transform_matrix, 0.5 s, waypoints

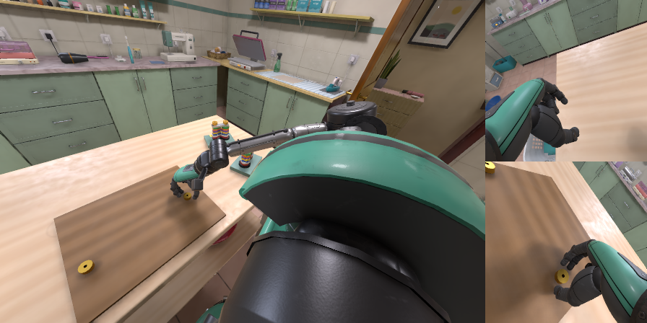R 398 -323 830, 0 0 -100, 96 29 0, 38, tips 15 20 124, 24 74 125, 6 73 125, -10 40 66, -21 39 59. L 550 303 1000, 0 -26 -97, -100 0 0, 31, tips 15 -15 124, 15 -79 125, 6 -44 74, -10 -40 66, -21 -39 60. Base. Head -61 36. Camera 103 -77 1295, 31 -71 -63, -87 -49 12
right matrix: -0.294 0.956 -0.003 0.398 0.956 0.294 0.001 -0.323 0.002 -0.002 -1.000 0.830; gripper: 0.038; thumb: 0.015 0.020 0.124; index: 0.024 0.074 0.125; middle: 0.006 0.073 0.125; ring: -0.010 0.040 0.066; little: -0.021 0.039 0.059
left matrix: 0.001 -1.000 0.001 0.550 -0.967 -0.002 -0.256 0.303 0.256 -0.001 -0.967 1.000; gripper: 0.031; thumb: 0.015 -0.015 0.124; index: 0.015 -0.079 0.125; middle: 0.006 -0.044 0.074; ring: -0.010 -0.040 0.066; little: -0.021 -0.039 0.060
base: 0.000 0.000 0.000
head: -1.063 0.624

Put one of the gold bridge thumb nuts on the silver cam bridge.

right matrix: -0.293 0.956 0.000 0.398 0.956 0.293 0.001 -0.323 0.001 0.000 -1.000 0.825; gripper: 0.030; thumb: 0.015 0.025 0.124; index: 0.024 0.069 0.125; middle: 0.006 0.069 0.125
left matrix: 0.001 -1.000 0.001 0.550 -0.966 -0.002 -0.257 0.303 0.257 -0.001 -0.966 1.001; little: -0.021 -0.039 0.059
head: -1.060 0.623
